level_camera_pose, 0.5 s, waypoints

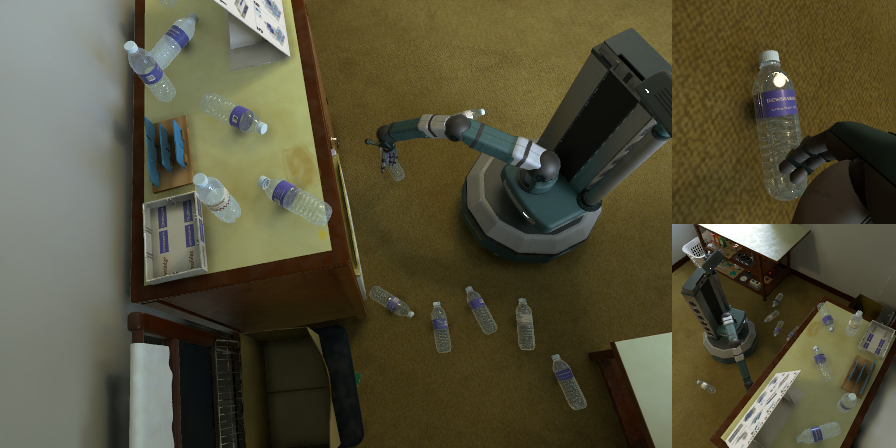R 27 1869 986, -17 79 -58, 47 58 66, 75, tips 15 2 124, 21 92 125, 5 92 125. Base. Camera 2001, -11 93 35, 99 12 0
R507967497483579442547558566075t500500500i500500500m500500500 B500500500

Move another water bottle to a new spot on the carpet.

R519970522465584459582548530074m500499500
